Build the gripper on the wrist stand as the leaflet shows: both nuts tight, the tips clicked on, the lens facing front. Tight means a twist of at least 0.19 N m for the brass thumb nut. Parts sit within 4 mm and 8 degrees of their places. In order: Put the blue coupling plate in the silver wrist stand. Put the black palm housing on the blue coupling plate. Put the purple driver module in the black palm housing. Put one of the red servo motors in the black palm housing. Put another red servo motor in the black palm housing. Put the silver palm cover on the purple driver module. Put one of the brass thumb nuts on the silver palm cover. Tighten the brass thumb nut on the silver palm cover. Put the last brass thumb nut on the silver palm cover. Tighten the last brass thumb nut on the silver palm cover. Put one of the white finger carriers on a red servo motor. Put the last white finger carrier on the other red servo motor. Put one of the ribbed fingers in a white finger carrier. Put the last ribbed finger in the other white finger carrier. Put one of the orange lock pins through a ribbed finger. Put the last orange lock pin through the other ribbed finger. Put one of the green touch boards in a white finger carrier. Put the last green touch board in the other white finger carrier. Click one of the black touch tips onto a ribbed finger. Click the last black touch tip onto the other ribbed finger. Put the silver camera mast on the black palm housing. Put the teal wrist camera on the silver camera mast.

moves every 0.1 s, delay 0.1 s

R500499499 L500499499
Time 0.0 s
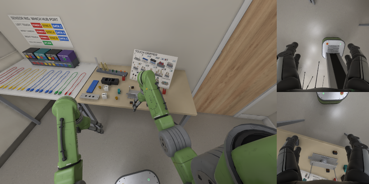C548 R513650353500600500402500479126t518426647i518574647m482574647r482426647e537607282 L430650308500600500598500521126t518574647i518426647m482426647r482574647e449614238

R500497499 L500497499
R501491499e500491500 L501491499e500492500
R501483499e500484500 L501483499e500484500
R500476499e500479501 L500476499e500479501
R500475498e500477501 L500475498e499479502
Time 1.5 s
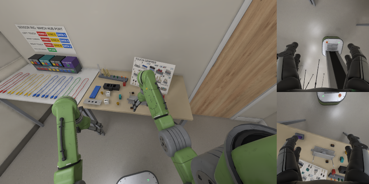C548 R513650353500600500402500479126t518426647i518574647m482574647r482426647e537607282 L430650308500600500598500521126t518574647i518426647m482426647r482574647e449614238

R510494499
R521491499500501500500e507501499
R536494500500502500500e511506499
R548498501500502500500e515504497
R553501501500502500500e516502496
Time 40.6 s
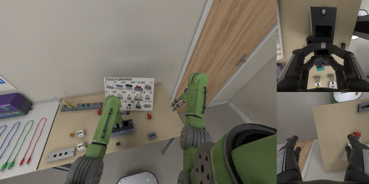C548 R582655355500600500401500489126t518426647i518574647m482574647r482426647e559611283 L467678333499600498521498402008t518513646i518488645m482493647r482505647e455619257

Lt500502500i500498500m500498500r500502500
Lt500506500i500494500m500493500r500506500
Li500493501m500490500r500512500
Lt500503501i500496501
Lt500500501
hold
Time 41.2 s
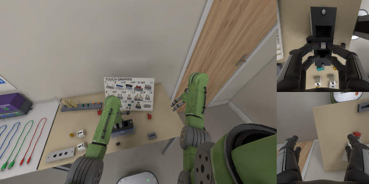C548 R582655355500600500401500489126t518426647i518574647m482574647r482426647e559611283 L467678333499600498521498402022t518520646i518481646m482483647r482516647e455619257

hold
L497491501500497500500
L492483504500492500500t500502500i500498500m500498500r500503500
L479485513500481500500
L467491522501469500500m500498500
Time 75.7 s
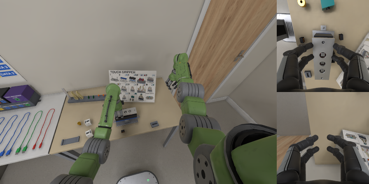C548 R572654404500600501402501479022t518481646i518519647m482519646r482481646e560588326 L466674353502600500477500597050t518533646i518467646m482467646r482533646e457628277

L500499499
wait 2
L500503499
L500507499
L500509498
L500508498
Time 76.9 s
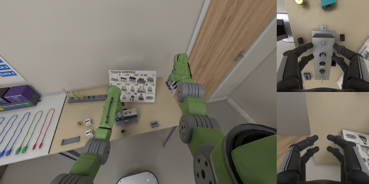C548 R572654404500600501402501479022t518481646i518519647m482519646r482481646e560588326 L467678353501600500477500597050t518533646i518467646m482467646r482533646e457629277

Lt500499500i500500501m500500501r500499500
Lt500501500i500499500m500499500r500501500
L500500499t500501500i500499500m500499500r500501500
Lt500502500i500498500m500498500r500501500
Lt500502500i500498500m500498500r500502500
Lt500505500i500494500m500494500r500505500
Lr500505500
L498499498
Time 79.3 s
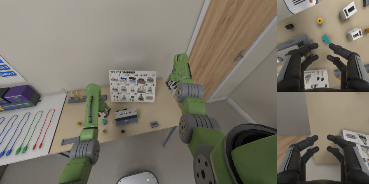C548 R572654404500600501402500479022t518481646i518519647m482519646r482481646e560589326 L435672349499600498400499507025t518522645i518481645m482481645r482519644e445626275

L467506494501461502500
L467506494501462502500
L467506494501462502500
L466506495501461503500e487499502
L466506494501461503500e487499503
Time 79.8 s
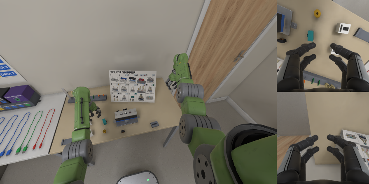C548 R572654404500600501402501479022t518481646i518519647m482519646r482481646e560589326 L417676346498600497421496438037t518527646i518473647m482473647r482527647e439624274

L467506494501461502500e487497503
L467505495501461503500e487495503
L467506494501462503500e487495504
L467507494502462503500e486496504
L467507494502461503500e486495504
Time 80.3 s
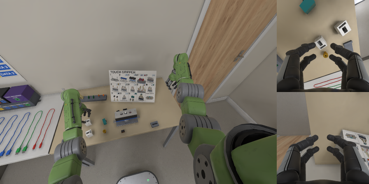C548 R572654404500600501402501479022t518481646i518519647m482519646r482481646e560589326 L399679344496600496484495401037t518527646i518473647m482473647r482527647e432623275

L468506494502462503500e485494505
L472506495502466503500e487494505
L476507496502472503500e488495505
L482508496501479502500e491497504
L488509497501485502500
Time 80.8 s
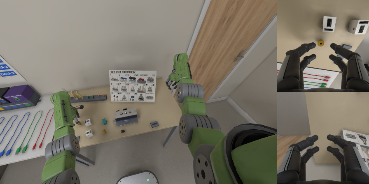C548 R572653404500600501402501479022t518481646i518519647m482519646r482481646e560589326 L383683342494600495548498412038t518527646i518473647m482473647r482527647e424619277

L494506498
L498501499501498501500
hold
L501499498
Re500492503 L501500498500501500500t500498500i500503500m500503500r500497500e499492502
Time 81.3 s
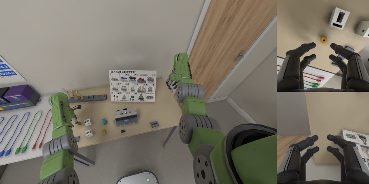C548 R572653403500600501402501479022t518481646i518519647m482519646r482481646e560589326 L379686341493600495560500420037t518527646i518473647m482473647r482527647e423619277

L501508499500507500500t500497499i500505499m500505499r500495499e500495502
L501516499500511500500t500491497i500514496m500514496r500486496
L502521498500508500500t500499500i500503500m500503500r500498500
L500516499t500495499i500508498m500508498r500492498
L500512498t500502502i500498502m500498502r500502502
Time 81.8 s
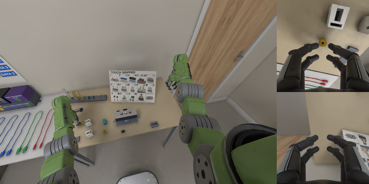C548 R572654404500600501402501479022t518481646i518519647m482519646r482481646e560589326 L380693341493600495551500414022t518521645i518482645m482482645r482518644e423621278

L500506499t500498501i500497501m500502501r500499501
L501502499t500503502m500501502r500499502
Lt500502501m500503501r500497501
Lm500504500r500496500
Lm500505500r500495500
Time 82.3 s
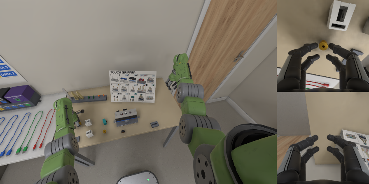C548 R572654404500600501402501479022t518481646i518519647m482519646r482481646e560589326 L380697341492600495551500414027t518523647i518479646m482484647r482516647e423621278

Lm500505500r500495500
Lm500505500r500495500
Lm500505500r500495500
L500499498500501500500m500506500r500495500
Lm500505500r500495500
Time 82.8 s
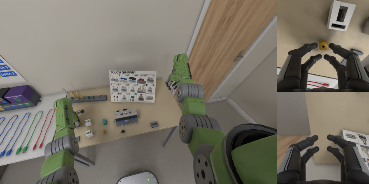C548 R572654404500600501402501479022t518481646i518519647m482519646r482481646e560589326 L380697341492600496551500414028t518523647i518479646m482491647r482509647e423621278

Lt500491498i500509498m500509496r500491496
Lt500482493i500522492m500521488r500479488
Lt500496500i500502501m500502500r500497500
Lt500495499i500507498m500510496r500490496
Lt500487495i500519492m500522488r500479489
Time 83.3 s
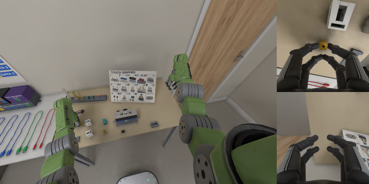C548 R572654404500600501402501479022t518481646i518519647m482519646r482481646e560589326 L380697341492600495550500413019t518518646i518483646m482494647r482506646e423621278

Lt500478490i500531484m500532479r500468479
Li500529485
L500494499t500478490i500530485m500532479
L500488499
L501486499
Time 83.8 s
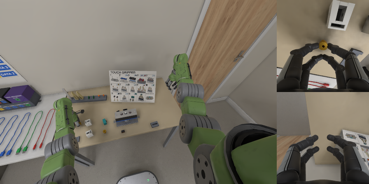C548 R572655404500600501402501479022t518481646i518519647m482519646r482481646e560589326 L380696341492600495550500413017t518517646i518484645m482495646r482505646e423621277

L501487499
L500492498
hold
L500499499
hold
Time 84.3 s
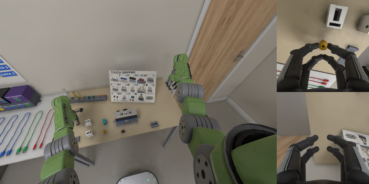C548 R572655404500600501402501479022t518481646i518519647m482519646r482481646e560589326 L380691341492600496550500413017t518517646i518484645m482495646r482505646e423621277

hold
hold
L503488499500498500500t501476488i500533482m500535476r500466477
L508478499500496500500r500465476
L521474500501490499500i500534481m500535475
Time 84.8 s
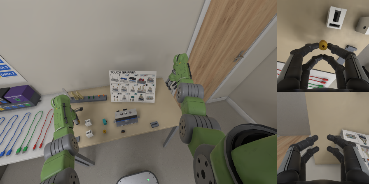C548 R572654403500600501402501479022t518481646i518519647m482519646r482481646e560589326 L381688341492600496552500414017t518517646i518484645m482496646r482505646e424620277

L535474500500484499500t500476488
L544477501500480499500
L548482501500478499500e519497498
L549485501500477499500e519498499
L549487502500477498500
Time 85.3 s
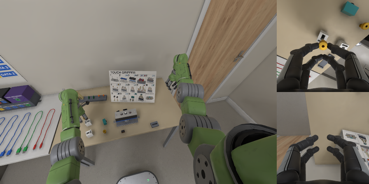C548 R572655404500600501402501479022t518481646i518519647m482519646r482481646e560589326 L401677342495600495577501436016t519517646i518484645m482496646r482505646e432619274

L549489502499477498500
L550490501499476499500
L550489501499476499500
L550489501499476499500
L550489502499476499500
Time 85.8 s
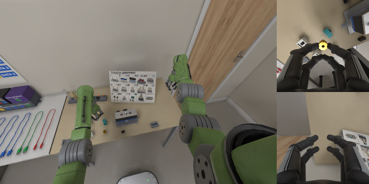C548 R572656404500600501402501479022t518481646i518519647m482519646r482481646e560589326 L428671344498600493597500474016t519517646i518484645m482496646r482505646e442616272

L549490501499477499500
L547490501499478499500
L543491501499480499500e513491507
L534493501499484499500
L525496500499488499500
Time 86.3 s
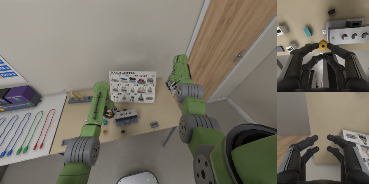C548 R572656404500600501402501479022t518481646i518519647m482519646r482481646e560589326 L454667345502600491599499515016t519517646i518484645m482496646r482505646e451609273

L518501500499491499500
L512505499499494499500
L505503499500497499500
hold
L499499498
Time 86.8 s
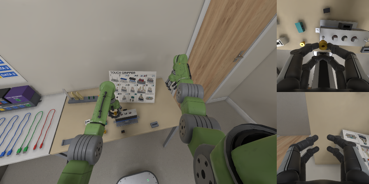C548 R572656404500600501402501479022t518481646i518519647m482519646r482481646e560589326 L461667345504599490596499527016t519517646i518484645m482496646r482505646e454608274

hold
L499500499
L499501503499500500500
L498502505498500500500
L498503504
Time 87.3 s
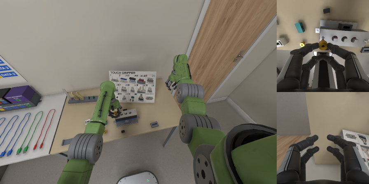C548 R572655404500600501402501479022t518481646i518519647m482519646r482481646e560589326 L461668347504599489596499527016t519517646i518484645m482496646r482505646e454608275

L499503501500500499500
L499502498
L499502497
hold
hold
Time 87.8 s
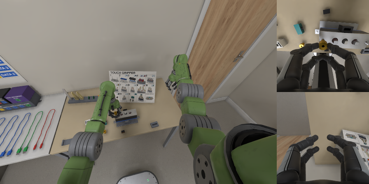C548 R572655404500600501402501479022t518481646i518519647m482519646r482481646e560589326 L461670347505599488596498527016t519517646i518484645m482496646r482505646e454608277

hold
Li501534481
Li501534481
L499499499i501534481
Li501534481
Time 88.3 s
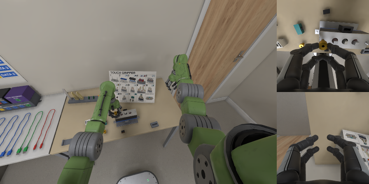C548 R572656404500600501402500479022t518481646i518519647m482519646r482481646e560589326 L461670347505599488596498527016t519517646i518484645m482496646r482505646e453608277

Li502534481
Li502534481
Li502534481
Li502534481
L499501499i502534481
L499504498i502534481
L499505498i502534481
Li502534481
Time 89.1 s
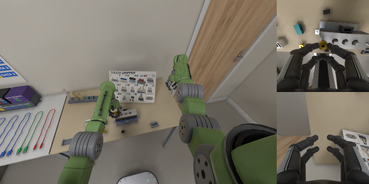C548 R572656404500600501402501479022t518481646i518519647m482519646r482481646e560589326 L461671347505599488596498527016t519517646i518484645m482496646r482505646e453608277

Li502534481
Li502534481
Li502534481
L498499499500507500500i502534481
L496499499500520500500i502534481
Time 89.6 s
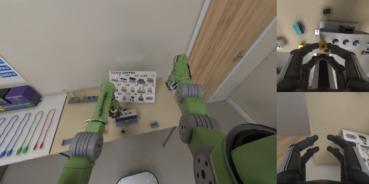C548 R572656404500600501402501479022t518481646i518519647m482519646r482481646e560589326 L461672347505599488597498525016t519516646i518484645m482496646r482505646e453609277

L494499499500534500500i502534480
Re500497502 L493500500500547500500i502534480e503511504
L492500502500555500500i502534481
L492499503500557500500i502534481
L494499504501557500500i502534481
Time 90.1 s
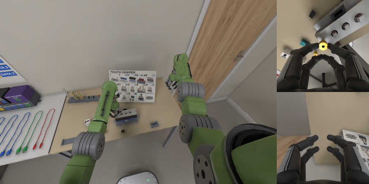C548 R572654404500600501402501479022t518481646i518519647m482519646r482481646e560587327 L457670348495599488586498449016t519517646i518484645m482496646r482505646e454611278

L495500505501557500500i502534481
L496499506500557500500i502534481
L498499507500557501500i502534481
L500500507501557501500i502534481
L502499506501557500500t499476488i503534481
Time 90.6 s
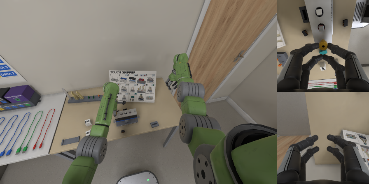C548 R572654404500600501402501479022t518481646i518519647m482519646r482481646e560587326 L455670352487599499497499400016t519517646i518484645m482496646r482505646e456618276

L503499506500557500500i503534481
L504500505500557500500i503534481
L505499504500557500500i503534481
L506499503500557500500i503534481
L507500501500557500500i503534481
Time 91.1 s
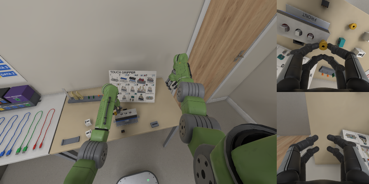C548 R572654404500600501402501479022t518481646i518519647m482519646r482481646e560587326 L458670356493599511411499455016t518517646i518484645m482496646r482505646e455624273

L507499499500557500500i502534481
L507499498500557500500i502534481
L507500496500557500500i502534481
L506499494500557500500i502534481
L505499493500557500500i502534481
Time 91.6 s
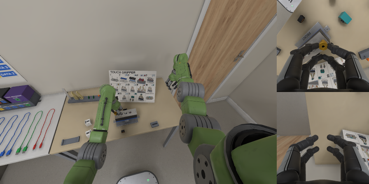C548 R572654404500600501402501479022t518481646i518519647m482519646r482481646e560587326 L462671355506599511418498557016t518517646i518484645m482496646r482505646e454627273

L503500492500557500500i502534481
L502499491500557499500i502534481
L500499491500557500500i502534481
L499500491500557500500i502534481
L497499491500557500500i502534481
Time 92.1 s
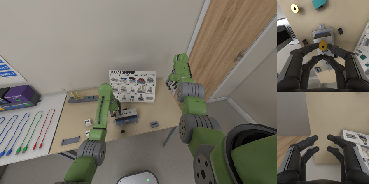C548 R572654404500600501402501479022t518481646i518519647m482519646r482481646e560587326 L464671351513599500511498599016t517517646i518484645m482496646r482505646e453627275

L495499492500557500500i502534481
L495499494500551500500i502534481
L495499495500541500500i502534481
L496500497500527500500t500488495i501519492m500520490r500481490
L498500498500512500500t500499500i500501500m500501500r500499500
